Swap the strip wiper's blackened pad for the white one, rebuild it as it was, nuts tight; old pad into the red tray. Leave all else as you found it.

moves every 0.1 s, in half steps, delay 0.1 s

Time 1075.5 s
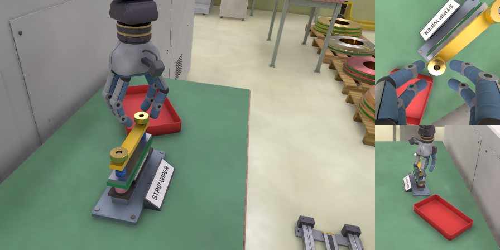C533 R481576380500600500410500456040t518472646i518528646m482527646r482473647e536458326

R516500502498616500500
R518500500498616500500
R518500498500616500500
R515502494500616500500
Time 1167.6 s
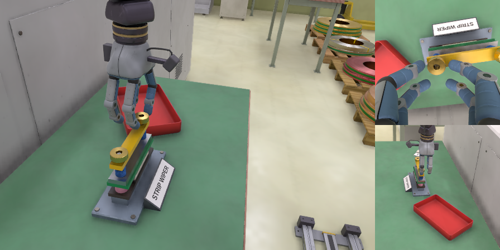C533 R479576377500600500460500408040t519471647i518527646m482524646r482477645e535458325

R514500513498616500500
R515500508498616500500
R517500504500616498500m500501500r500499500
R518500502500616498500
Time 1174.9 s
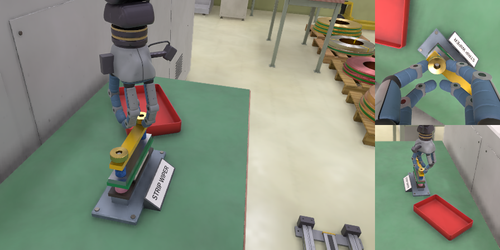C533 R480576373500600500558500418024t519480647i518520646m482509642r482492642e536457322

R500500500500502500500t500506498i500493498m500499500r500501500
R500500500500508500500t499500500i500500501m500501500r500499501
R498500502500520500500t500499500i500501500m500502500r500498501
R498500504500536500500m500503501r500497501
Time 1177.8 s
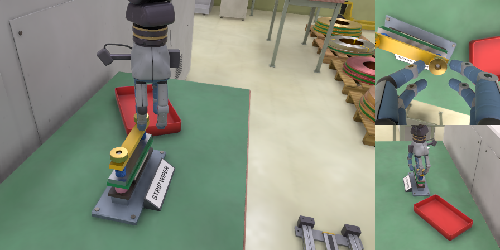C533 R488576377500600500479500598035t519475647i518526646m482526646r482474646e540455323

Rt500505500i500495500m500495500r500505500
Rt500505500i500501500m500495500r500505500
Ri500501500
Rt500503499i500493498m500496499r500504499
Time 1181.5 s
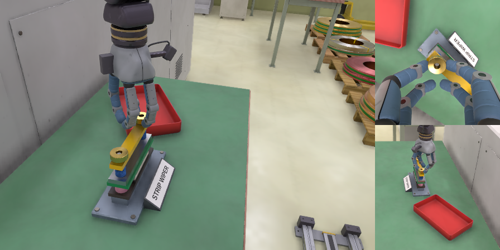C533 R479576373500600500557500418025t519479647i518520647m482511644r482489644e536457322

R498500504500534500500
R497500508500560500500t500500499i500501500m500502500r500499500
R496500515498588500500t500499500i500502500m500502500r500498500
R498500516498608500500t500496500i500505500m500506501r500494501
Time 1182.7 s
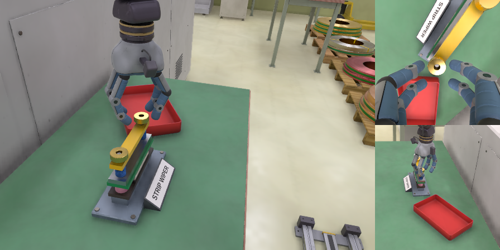C533 R482576380500600500403500476040t518472647i518528647m482527646r482473647e537458326

R518500498498616500500
R517500494498616500500
R515502492498616500500
R513500488500616500500
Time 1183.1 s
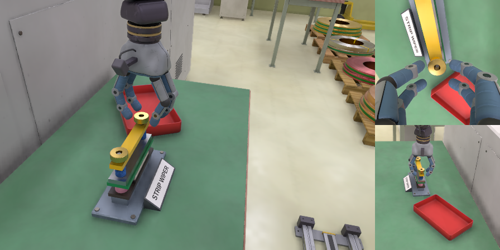C533 R486576379500600500416500554040t518472647i518528647m482528646r482472647e539457325

R511500487500616500500
R508500483500616500500
R504500483498616500500
R500500482498616500500
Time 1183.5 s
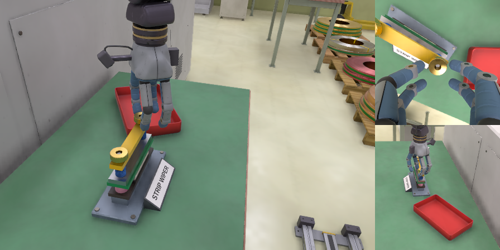C533 R488576377500600500471499596040t518472647i518528647m482528646r482472647e540455323

R498500482498616500500
R494500483498616498500
R490500487498616500500
R486500487500616500500
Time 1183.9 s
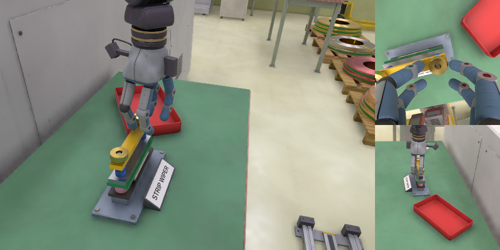C533 R487576373500600500550500587040t518472647i518528647m482528646r482472647e540455321

R485500490500616500500
R483500494498616498500
R484500498498616500500
R482500500500616500500
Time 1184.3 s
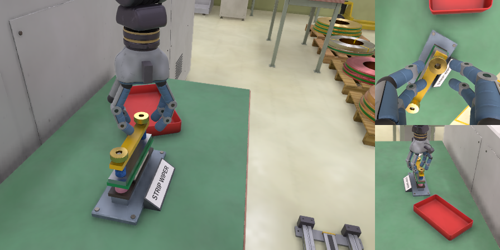C533 R484576371500600500597500523040t518472647i518528647m482528646r482472647e539455321

R482500502500616500500
R486502504498590500500
R494500503498548500500
hold
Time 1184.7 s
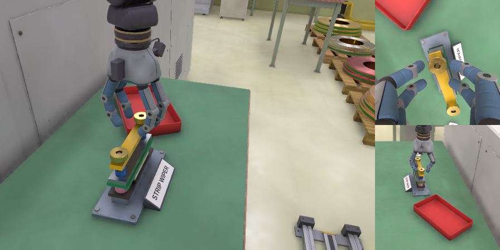C533 R481576372500600500585500447040t518472647i518528647m482528646r482472647e537456322

hold
hold
Rt500505499i500496499m500497500r500503500
Rt500506499i500494499m500495500r500505500
Rt500506500
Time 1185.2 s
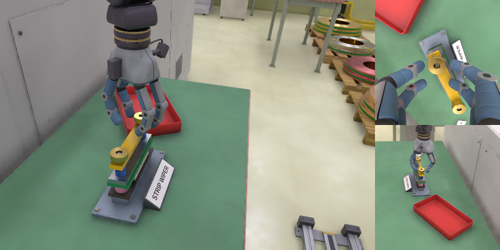C533 R481576372500600500583500445036t518474647i518526647m482527646r482473647e537456322

Rt500504500i500496500m500495500r500505500
Rt500504500i500496500m500496500r500505500
Rt500501500i500496500m500496500r500505500
Rt500503499i500497499m500497499r500503499
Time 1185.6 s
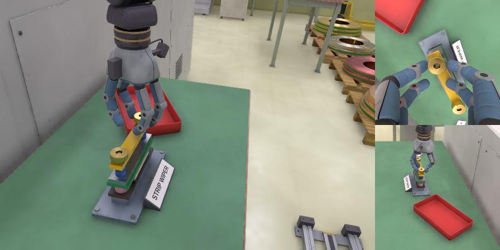C533 R481576372500600500583500445027t518478647i518522646m482521646r482479647e537456322

Rt500507497i500491497m500492497r500508497
Rt500512496i500485495m500487495r500513495
Ri500485494m500487495r500513495
R500500500500496500500t500512496i500484495
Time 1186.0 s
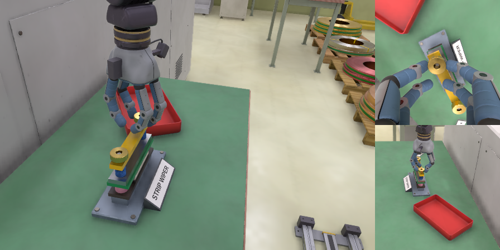C533 R481576372500600500583500445025t518479646i518520646m482511643r482489643e537456322

R502500500500486500500t500512496m500495499
R504500498502470500500m500498500
R508500497502450500500i500484494
R512498497500426500500
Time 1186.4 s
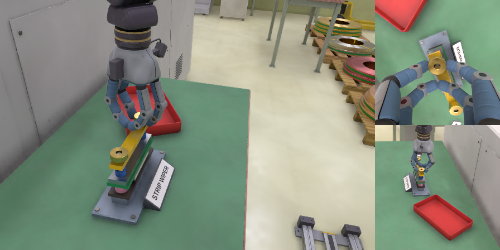C533 R481576372500600500590500457024t519480646i518520646m482507642r482493642e537456321

R516498498500402500500
R516500500500388500500
R516500502502382500500
R515500508502380500500
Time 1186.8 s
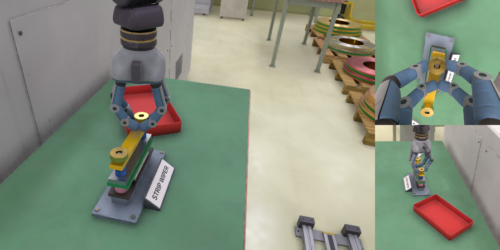C533 R484576371500600500599500514024t519480646i518520646m482507642r482493642e539455321

R515498510502380502500
R512500515500380500500
R510500515500382500500
R506500517500380500500
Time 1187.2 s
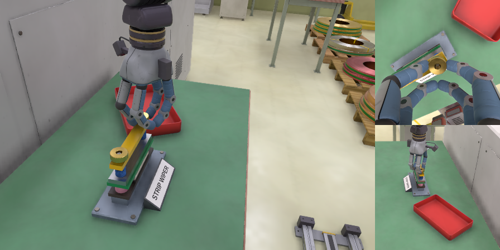C533 R487576374500600500548500588024t519480646i518521646m482507642r482493642e540455322

R502498518502380500500
R498500516502380500500
R498500516500382500500
R492500515500382500500
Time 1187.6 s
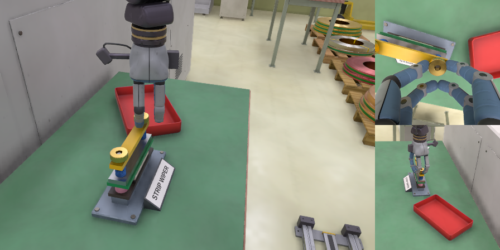C533 R487576377500600501477500597024t519481646i518520646m482507642r482493642e540455323

R489500513502380500500
R487500512502380500500
R485500508500380500500
R485500508500380500500i501484495r500501500
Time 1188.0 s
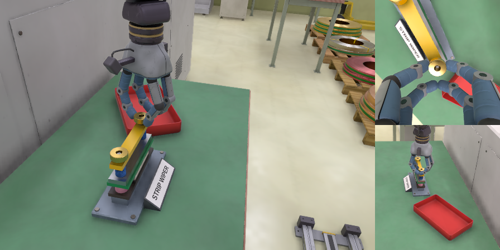C533 R485576379500600500413500550023t519481646i518520646m482507642r482493642e538457325

R483498506502380502500i501485495
R482498500502382502500i502485495m500499500
R482498498502382502500t498510497i502485495
R483500492502380500500i502485495
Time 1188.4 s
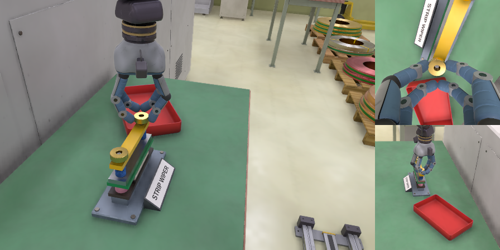C533 R482576380500600500408500460023t520480646i518520646m482507642r482493642e536458326

R485500490502380500500i502486496r500501500
R490500483500380500500i502486496m500500499
R492500483500382502500t499510497i502487496m500501500r500499500
R496500482500382500500t500508497i502490497m500504501r500497501
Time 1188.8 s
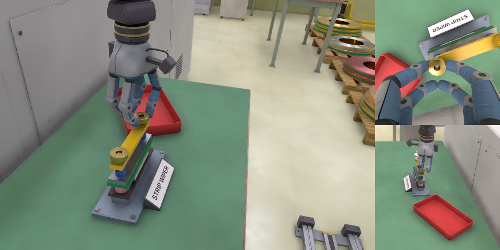C533 R479576378500600500458500409024t519480647i518520646m482507642r482493642e535458325

R500500482502380500500t500507498i502492497m500505502r500495502
R500500484502392502500i502492497m500503501r500497501
R505500487500414502500t499506498i502494498m500504502r500496502
R503500492500446500500i502493498
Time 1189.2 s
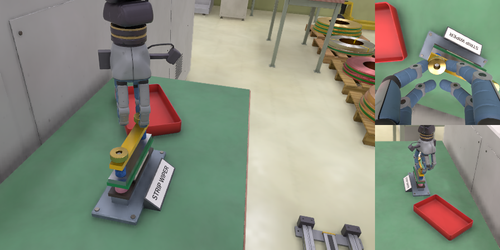C533 R479576374500600500543500410025t519479647i518520646m482511643r482489644e536457323

R499500494500474500500t499508497i502491497m500499500r500501500
R500500498t500506498i502493498m500501500r500499500
Rt500507498i502492498m500499500r500500499
Rt500508497i502491497m500499499r500501499
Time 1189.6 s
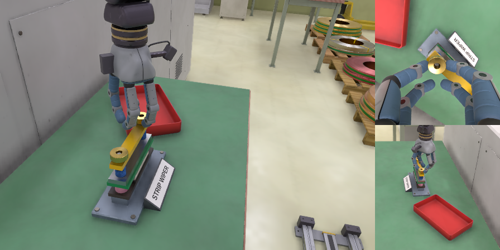C533 R480576373500600500558500419025t519479647i518520646m482513644r482488644e536457322

R500500500500504500500t500504499i501495499m500499500r500501500
R500500500500508500500t499500500i500499500
R498500502500520500500t500499500i500501500m500501501r500499501
R496500504500536500500i500501500m500502500r500498500
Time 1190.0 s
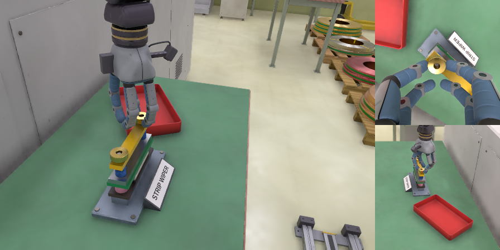C533 R479576373500600500553500415027t518478647i518521646m482512644r482488644e536457322

R497500508500560500500t500499500i500501500m500502500r500498500
R498500514498588498500i500501500m500503500r500498500
R500500518498608498500t500495500i500505500m500506501r500494501
R500502518498618500500t500493499i500507500m500511501r500488501
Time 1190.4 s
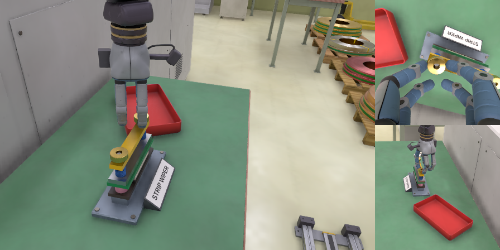C533 R479576375500600500509500400029t518477647i518522647m482514644r482486644e535457323

R504500516500618500500t500495500m500511502r500488502
R508500515500618500500t500499500i500503500m500509502r500491502
R512500515500618500500t500501500r500495501
R516500512498618500500m500503500
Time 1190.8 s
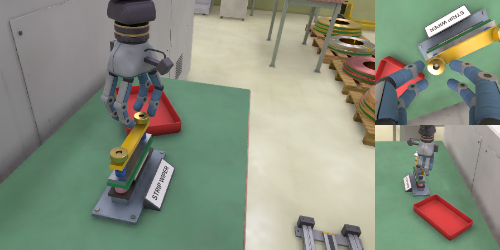C533 R480576379500600500426500433040t518472647i518528647m482526647r482474647e536458325

R517500508498618500500m500502500r500498500
R517500504498618498500
R518502500500618498500
R518502498500618500500
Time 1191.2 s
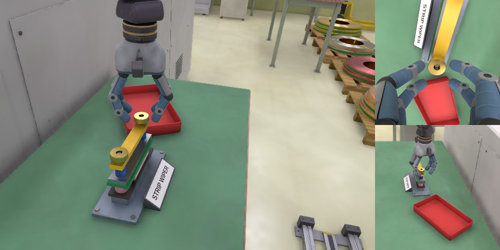C533 R483576380500600500400500499040t518472647i518528647m482528647r482472647e537458326

R517500494500618500500
R515500490498620500500
R513500486498618500500
R508498485500618500500
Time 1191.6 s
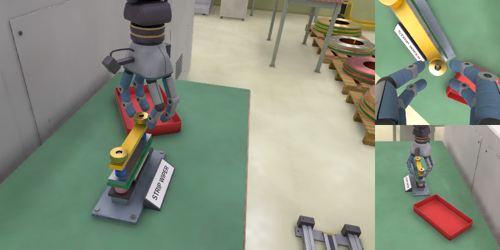C533 R487576378500600500440500580040t518472647i518528647m482528647r482472647e539456324

R507500487500594500500
R503500494500550500500
hold
hold
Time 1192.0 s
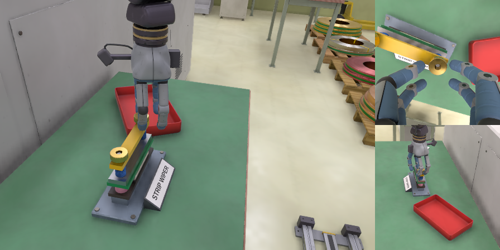C533 R488576377500600500478500598040t518472647i518528647m482528647r482472647e540455323

hold
Rt500503500i500497500m500497500r500503500
Rt500505500i500493500m500495500r500505500
Rt500505500i500495500
Rt500505500i500495500m500495500r500505500
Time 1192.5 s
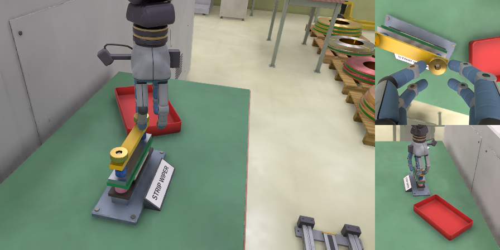C533 R488576377500600500478500598033t518476647i518524647m482525647r482475647e540455323

Rt500505500i500495500m500495500r500505500
Rt500504500i500495500m500495500r500505500
Rt500502499i500496499m500497499r500503499
Rt500506497i500490496m500492497r500508497
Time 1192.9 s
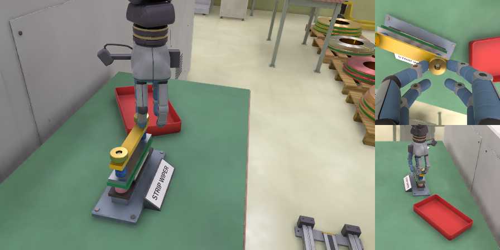C533 R488576377500600500478500598026t518479647i518522647m482519646r482481646e540455323

Rt500510496i500484494m500487495r500513495
Rt500511496i500483494m500488495r500512495
R500500500500496500500t500512497i500482494m500490497r500510497
R498500502500486500500
